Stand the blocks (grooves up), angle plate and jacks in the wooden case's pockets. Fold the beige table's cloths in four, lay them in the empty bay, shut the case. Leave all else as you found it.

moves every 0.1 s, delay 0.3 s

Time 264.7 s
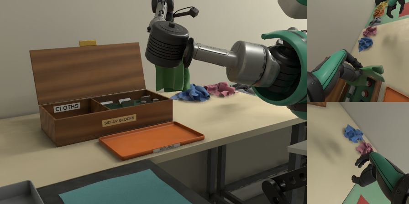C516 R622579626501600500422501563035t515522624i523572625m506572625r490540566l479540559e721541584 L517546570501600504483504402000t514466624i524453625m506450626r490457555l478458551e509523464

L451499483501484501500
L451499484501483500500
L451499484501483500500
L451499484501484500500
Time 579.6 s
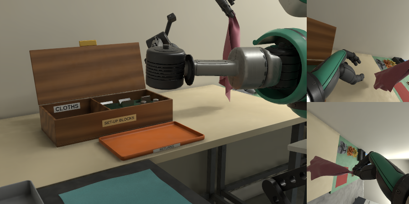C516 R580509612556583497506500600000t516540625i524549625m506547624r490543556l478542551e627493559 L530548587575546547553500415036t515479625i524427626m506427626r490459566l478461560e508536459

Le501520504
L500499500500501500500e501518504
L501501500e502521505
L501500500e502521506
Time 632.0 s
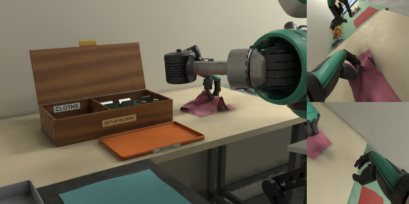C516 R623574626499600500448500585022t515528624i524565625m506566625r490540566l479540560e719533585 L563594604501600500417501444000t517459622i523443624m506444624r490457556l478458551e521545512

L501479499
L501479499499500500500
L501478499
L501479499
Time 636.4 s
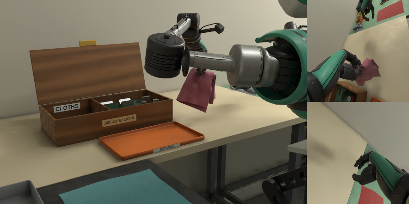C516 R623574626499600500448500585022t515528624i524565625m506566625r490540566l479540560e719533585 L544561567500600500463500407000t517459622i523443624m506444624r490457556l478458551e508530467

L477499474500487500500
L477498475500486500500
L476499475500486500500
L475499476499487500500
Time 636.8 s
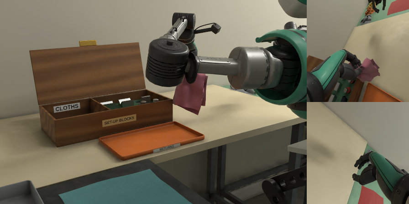C516 R623574626499600500448500585022t515528624i524565625m506566625r490540566l479540560e719533585 L534560557500600499482499402000t517459622i523443624m506444624r490457556l478458551e509532454

L473500476499488500500
L470500477499489500500
L467500478500490500500
L466500479500490500500
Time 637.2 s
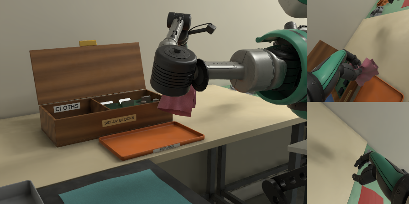C516 R623574626499600500448500585022t515528624i524565625m506566625r490540566l479540560e719533585 L525560547500600500501500400000t517459622i523443624m506444624r490457556l478458551e512535442

L467500480500491500500
L479500487
L491500494
L499500499499500501500
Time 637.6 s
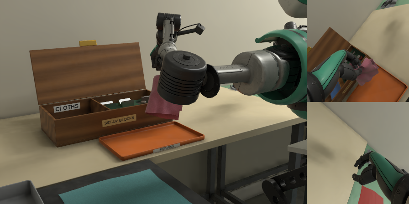C516 R623574626499600500448500585022t515528624i524565625m506566625r490540566l479540560e719533585 L512560538501600500516500401000t517459622i523443624m506444624r490457556l478458551e516537433

hold
L501499501
hold
L496500498500499500500
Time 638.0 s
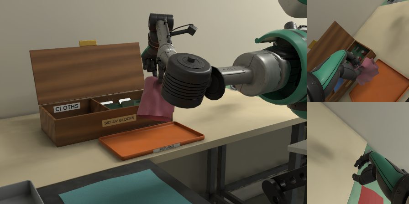C516 R623574626499600500448500585022t515528624i524565625m506566625r490540566l479540560e719533585 L506560535501600500520499402000t517459622i523443624m506444624r490457556l478458551e518537431

L484500490500496500500
L471500482500492500500
L465500479500491500500e506505489
L464500478500491500500e505505491
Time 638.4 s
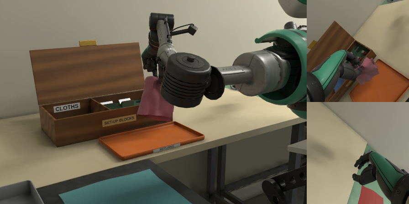C516 R623574626499600500448500585022t515528624i524565625m506566625r490540566l479540560e719533585 L506560535500600499521499402000t517459622i523443624m506444624r490457556l478458551e518537431

L464500479500491500500e504505492
L464500479500490500500e505503493
L465501479500491501500
L465501479500491501500
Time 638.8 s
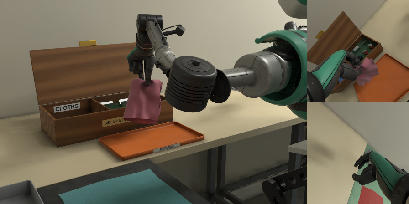C516 R623574626499600500448500585022t515528624i524565625m506566625r490540566l479540560e719534585 L493560527501600499531499405000t517459622i523443624m506444624r490457556l478458551e520539427

L464500480500491501500
L464502481500492500500
L464503483500494500500
L463505485500496500500
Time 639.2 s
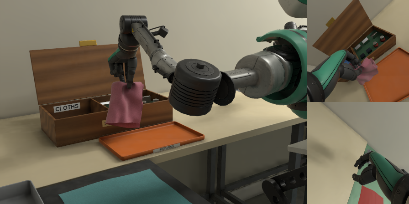C516 R623574626499600500448500585022t515528624i524565625m506566625r490540566l479540560e719533585 L479560519500600500543499410000t517459622i523443624m506444624r490457556l478458551e522540425

L463507489500497501500
L464510495
L467512502
L471515511
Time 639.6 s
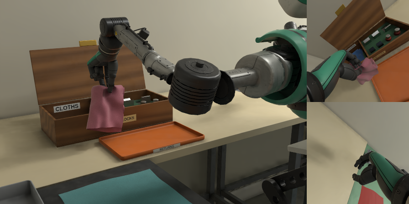C516 R623574626499600500448500585022t515528624i524565625m506566625r490540566l479540560e719533585 L464562512501600500551499414000t517459622i523443624m506444624r490457556l478458551e521539426

L476517519
L479519526501500502500
L481519530502500502500
L482518531503500502500
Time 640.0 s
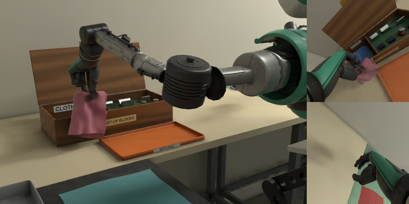C516 R623574626499600500448500585022t515528624i524565625m506566625r490540566l479540560e719533585 L451566512501600500552499415000t517459622i523443624m506444624r490457556l478458551e517538432

L481516532504500503500
L482514531504500504500
L485510527504499503500e492497523
L488507522504499503500
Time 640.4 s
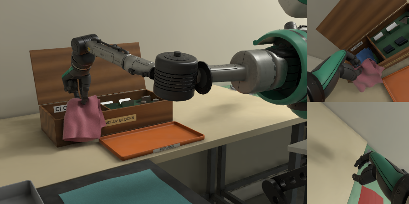C516 R623574626499600500448500585022t515528624i524565625m506566625r490540566l479540560e719533585 L443574523500600502552502415000t517459622i523443624m506444624r490457556l478458551e512537442

L491503514m500507497
L496504508502500502500
L499501504
hold
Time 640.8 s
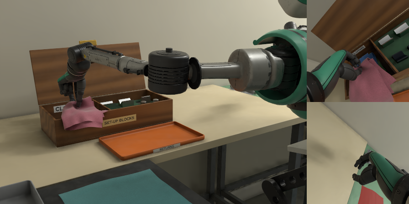C516 R622574626499600500448500585022t515528624i524565625m506566625r490540566l479540560e719533585 L436579534496600507552508415000t517459622i523443624m506444624r490457556l478458551e509536451

hold
hold
hold
hold
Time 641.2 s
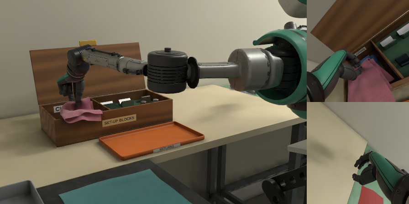C516 R623574626499600500448500585022t515528624i524565625m506566625r490540566l479540560e719533585 L435580537495599509552510415000t517459622i523443624m506444624r490457556l478458551e509537453

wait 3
L499500501
L498500502501500500500
L497501504502500501500
L496503505503500502500
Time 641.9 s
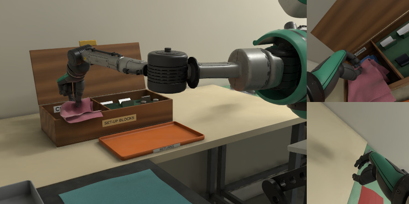C516 R623574626499600500448500585022t515528624i524565625m506566625r490540566l479540560e719533585 L435580537495599509552510415000t517459622i523443624m506444624r490457556l478458551e509537453

L495504508504500503500
L494505510505500503500
L493505512505500503500
L493505512505500504500
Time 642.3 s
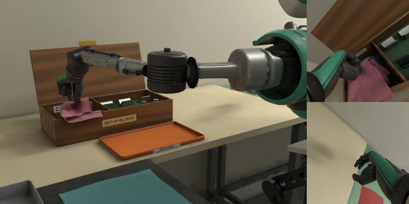C516 R623574626499600500448500585022t515528624i524565625m506566625r490540566l479540560e719533585 L433580538494599511552513415000t517459622i523443624m506444624r490457556l478458551e509537454

L493505511506500504500
L494506510506500504500
L494506509506500503500
L495506508505500503500
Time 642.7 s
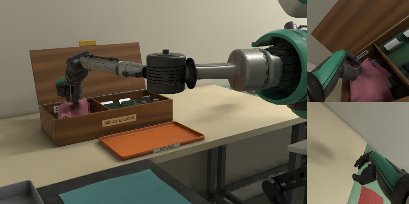C516 R623574626499600500448500585022t515528624i524565625m506566625r490540566l479540560e719533585 L431582543490598517551520416000t517459622i523443624m506444624r490457556l478458551e508538456

L496507506505500504500
L497507505505500504500
L497507504506500504500
L497507503506499503500
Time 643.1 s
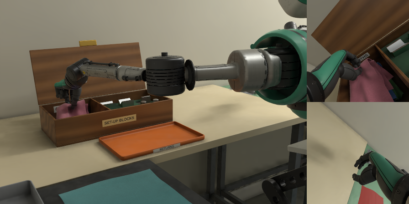C516 R623574626499600500448500585022t515528624i524565625m506566625r490540566l479540560e719533585 L428585547485596525550529418000t517459622i523443624m506444624r490457556l478458551e508540458

L498509503505499503500
L498508503505500503500
L498508503505500504500t501486495
L498507503506500504500
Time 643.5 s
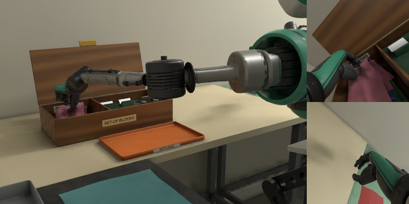C516 R623574626499600500448500585022t515528624i524565625m506566625r490540566l479540560e719533585 L427588549481593532548537421000t517459622i523443624m506444624r490457556l478458551e508542458

L498506502505500503500
L498506502504500502500
L499504501
L500502501501500501500
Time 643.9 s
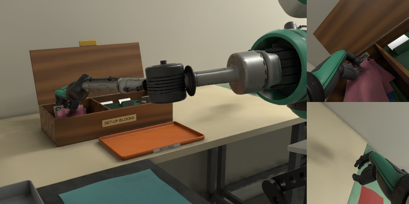C516 R623574626499600500448500585022t515528624i524565625m506566625r490540566l479540560e719533585 L426591551476589539546545424000t517458622i523443624m506444624r490457556l478458551e508545457

hold
hold
hold
R500499500t500496500i500504500m500504500 L501498500
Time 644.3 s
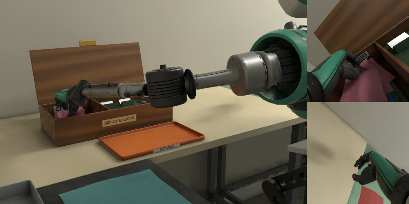C516 R622574626499600500448500585022t515528624i524565625m506566625r490540566l479540560e719533585 L425593551475587542546549426000t517458623i523443625m506443624r490457556l478458551e509547458

R499499499499500501500 L501495499498500499500
R498498499498500503500 L501490499496500497500
R497497498498500504500 L502484498494500496500
R496496498497500505500 L503478497492500495500
R495495497496500506500 L504473495490500494500e499481503
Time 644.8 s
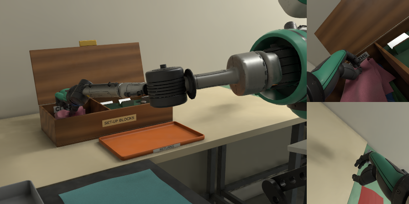C516 R622574626499600499448500585028t515526624i524568625m506569625r490540566l479540560e719533585 L426592551475588541546548425000t517458623i523443625m506443624r490457556l478458551e509547457

R494495498496500507500 L504470494490500493500
R494495497496500507500 L505468493491500494500
R494496497496500507500 L506467493491500494500
R494495497495500507500 L507464493492500495500
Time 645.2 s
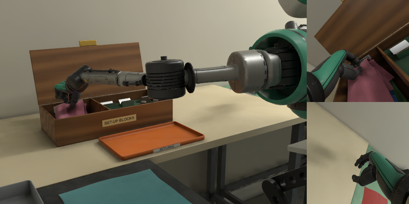C516 R620573625492600495448500585030t515525624i524569625m506570625r490540566l479540560e720534585 L427585550481593532548537421000t517458623i523443625m506444624r490457556l478458551e508541458

R495495497496500507500 L508463493493501496500
R495495497496500507500 L509463492494501496500
R495495497496500508500 L510463492494500496500
R494495497495500508500 L512464492494500496500
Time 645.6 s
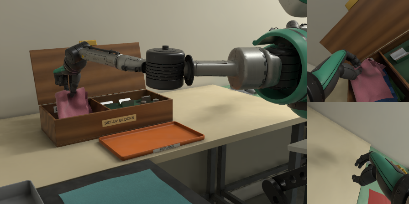C516 R617571624482598489448500585030t515525624i524569625m506570625r490540566l479540560e721534584 L429571547488597520551523417000t517458623i523443624m506444624r490457556l478458551e508535460

R494496497495500507500 L515467492494500496500
R494496497496500507500e500502500 L517468492495500497500e502486497
R494496497496500507500e501502499 L520470491496500497500
R495496496496500507500 L523472491496501497500
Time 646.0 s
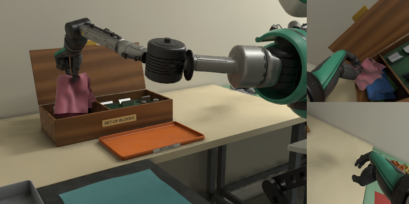C516 R615569622472595484448499585030t515525624i524569625m506570625r490540566l479540560e722534583 L433557543493599512552514416000t517458623i523443624m506444624r490457556l478458551e508531461

R494495497496500507500 L526474491496501497500
R494496497496500507500 L528475492497500498500
R494496497496500507500 L529476493498500498500
R494495497495500507500 L530478494498500498500
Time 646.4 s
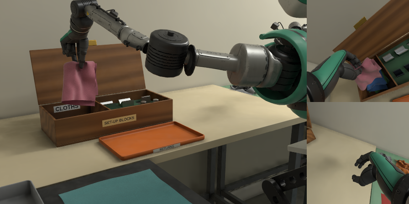C516 R612567621464591478448500585030t515525624i524569625m506570625r490540566l479540560e723535582 L441545539497600506552507415000t517458623i523443624m506444624r490457556l478458551e509526458

R494495497495500507500 L531481497498501498500
R494496497496500507500 L532483501498501498500
R494496497496500507500 L532485505
R494496497496500507500 L533488507499500498500
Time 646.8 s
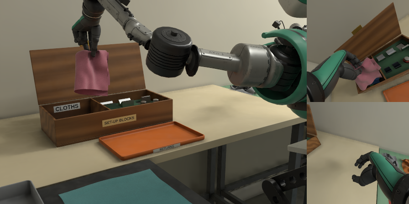C516 R609565620455585473448500585030t515525624i524569625m506570625r490540566l479540560e723536582 L452535536499600503553503415000t517458623i523443624m506444624r490457556l478458551e510525454

R494496497495500507500 L534490510
R495496497496501507500 L532493513500500498500
L521496509
R499499499499500502500
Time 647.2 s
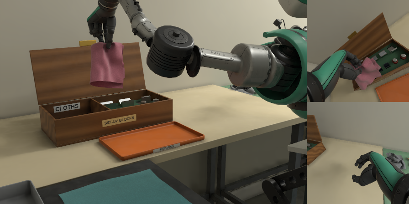C516 R606563618448579468448500585030t515525624i524569625m506570625r490540566l479540560e724536582 L465530537500600501552500415000t517458623i523443624m506444624r490457556l478458551e511525452

hold
L499500500
hold
hold
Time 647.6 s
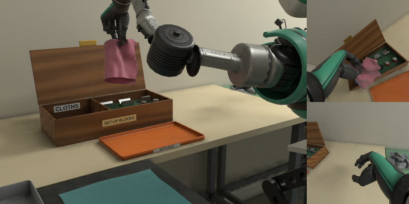C516 R605562618442574465448500585030t515525624i524569625m506570625r490540566l479540560e724537581 L474528540502600501552500415000t517458623i523443624m506444624r490457556l478458551e511524452

R498498499498500502500 L514497507500500499500e501495501
R495497498497500505500 L527496513
R494496497496500507500 L536495518501500499500
R494496497496500507500 L536495518501500499500
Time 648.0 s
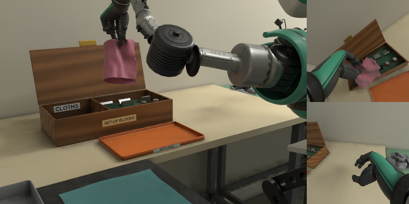C516 R605562617442574465448500585030t515525624i524569625m506570625r490540566l479540560e724537581 L474528541502600501552499415000t517458623i523443624m506444624r490457556l478458551e510524452

R494496497496500507500 L535495517
R494496497496500507500 L534495517501500498500
R494496497495500507500 L534495517
R494496496495500507500 L535495518e501489511
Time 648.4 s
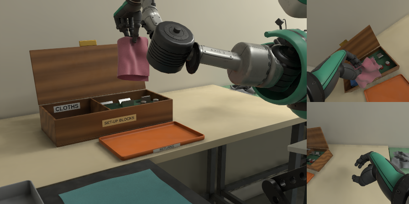C516 R602561616437567462448500585030t515525624i524569625m506570625r490540566l479540560e724537581 L486526547503600502552500415000t517458623i523443624m506444624r490457556l478458551e511522454

R494496496496500507500 L534496519500501498500
R494496497496500507500 L533496520501501498500
R493496497496500507500 L532497521501500498500
R493496497495500508500 L532497522501500498500
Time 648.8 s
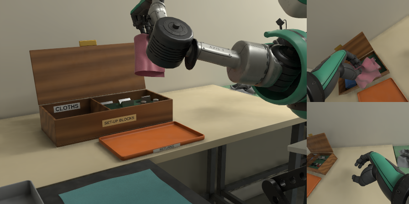C516 R599559615431559458448500585030t515525624i524569625m506570625r490540566l479540560e724538581 L500525554505600503553500415000t517458623i523443624m506444624r490457556l478458551e511520458

R493496496495500507500 L531497524501500498500
R494497497496500507500 L529498525501500498500e504488520
R494496496496500507500 L528498526502500498500
R494496497496500507500 L528498526502500498500
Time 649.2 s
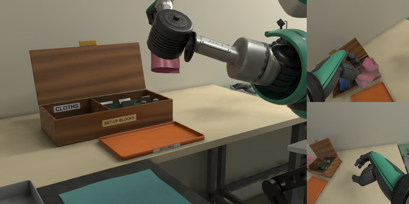C516 R597557614426549454448500585030t515525624i524569625m506570625r490540566l479540560e724539582 L513523562507600503552499415000t517458623i523443624m506444624r490457556l478458551e511516465

R493496496496500507500 L528499526501500498500
R493496497496500507500 L528499527501500498500
R493496496495500507500 L528498527502500498500
R494496497495500507500 L528498527502500498500e510489524
